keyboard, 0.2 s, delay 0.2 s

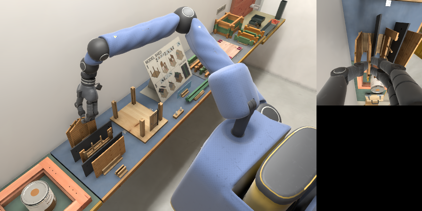R -327 854 773, -20 94 -28, 79 -2 -62, 0, tips 0 -12 176, 15 10 178, -15 10 178. Base. Camera 1066, 1 70 71, 100 -2 0

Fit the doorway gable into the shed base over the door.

-
